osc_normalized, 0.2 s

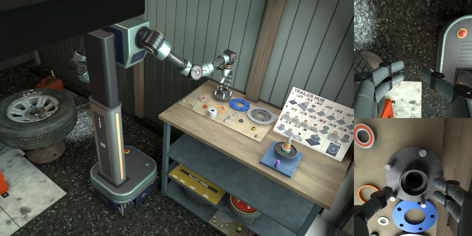R 575 -462 953, 0 0 -100, 100 2 0, 65, tips 0 -41 145, 12 40 146, -12 40 147. L 105 330 594, -2 12 -99, -8 -99 -12, 30, tips 0 24 145, 12 -23 147, -12 -23 147. Base. Camera -1060 -1219 2028, 65 45 -62, 61 -79 6

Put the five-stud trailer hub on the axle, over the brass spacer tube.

[-0.002, 0.000, -0.065, 0.007, -0.011, 0.000, -0.03, 0.000, 0.000, 0.000, 0.000, 0.000, 0.000, 0.000, 0.000, 0.000, 0.000, 0.000, 0.000, 0.000, 0.000, 0.000, 0.53, 0.000, 0.000, 0.000, 0.000, 0.000, 0.000, 0.000, 0.000, 0.000, 0.000, 0.000, 0.000]
